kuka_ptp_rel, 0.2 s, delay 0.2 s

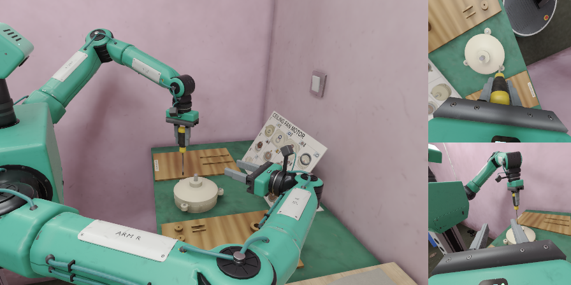R joints 89 48 -97 80 0 82 -97, 591 -163 263, -42 91 -3, 91 42 0, 50. L joints 131 29 -126 104 -57 72 97, 553 144 230, -1 1 -100, -64 77 1, 29. Torso joints 623. Base. Camera 207 -744 651, 43 80 -41, 88 -47 2

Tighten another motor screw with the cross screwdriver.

R: PTP_REL {A1 -0.09, A2 -0.04, A3 -0.03, A4 -0.04, A5 -0.03, A6 0.00, A7 -0.10}
L: PTP_REL {A1 0.04, A2 0.00, A3 -1.68, A4 -0.01, A5 0.06, A6 -1.32, A7 21.87}
L: GRIP(18.9)
SET_torso({t1 1.2})
